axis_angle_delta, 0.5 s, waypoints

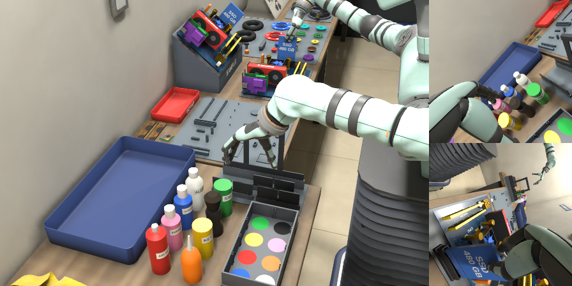R 541 -516 120, 43 9 -90, -6 100 8, 2, tips 15 30 105, 20 44 106, 4 45 105. L 425 406 234, -6 0 -100, -100 -1 6, 81, tips 13 10 103, 18 -89 104, 3 -90 105. Base. Camera 215 1151 841, 30 -76 -58, -94 -34 -4

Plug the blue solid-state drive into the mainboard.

right position: -0.1 0.1 0.3; gripper: 0.0; thumb: 0.3 1.7 -0.7; index: -0.3 -1.2 -0.5; middle: 0.0 -0.5 -0.2
left position: 0.0 0.1 0.0; rotation: -0.64 -0.77 -0.05 0.5
base: 0.0 0.0 0.0
